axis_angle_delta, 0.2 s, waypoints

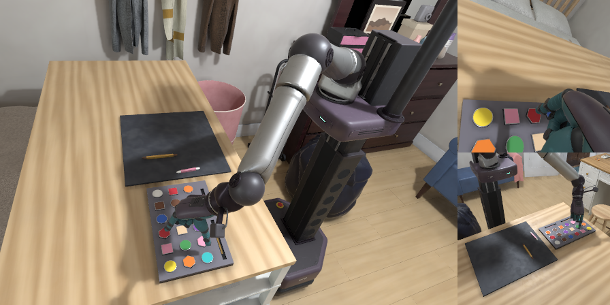R 671 310 961, 4 4 -100, 81 -59 2, 69, tips 15 -12 123, 15 101 125, 6 43 74, -10 40 66, -22 39 60. Base. Camera 787 699 1591, -34 -69 -64, -93 33 14

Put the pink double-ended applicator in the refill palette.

position: -0.3 -1.2 0.5; rotation: 0.04 -0.20 -0.98 3.1; gripper: 6.3; thumb: 0.1 0.6 0.1; index: 0.0 -0.2 0.0; middle: 0.0 0.0 0.0; ring: 0.0 0.0 0.0; little: 0.1 0.0 -0.1
base: 0.0 0.0 0.0
